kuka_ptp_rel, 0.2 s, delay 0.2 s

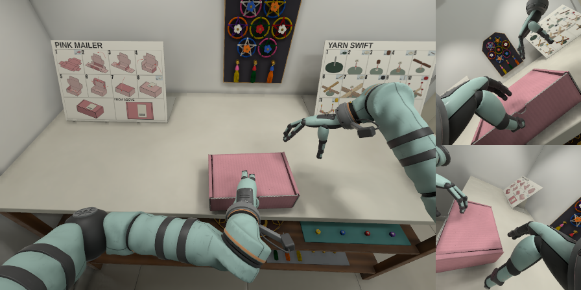R joints 50 47 -12 83 117 -101 9, 567 -233 912, -18 23 -96, 63 78 7, 81, tips 13 -11 103, 17 85 105, 3 90 105. L joints 62 16 -73 114 30 -122 135, 449 -85 863, 45 -21 -87, -89 -4 -45, 50, tips 12 -8 105, 18 -70 105, 3 -70 106. Torso joints 197. Base. Head 0 35. Camera 178 -1 1318, 70 0 -72, 0 -100 0

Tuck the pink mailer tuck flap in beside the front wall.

R: PTP_REL {A1 -5.68, A2 2.45, A3 3.76, A4 9.34, A5 -5.62, A6 3.07, A7 1.23}
L: PTP_REL {A1 1.51, A2 1.21, A3 -1.14, A4 -2.08, A5 -1.72, A6 3.55, A7 0.37}
L: GRIP(49.2)
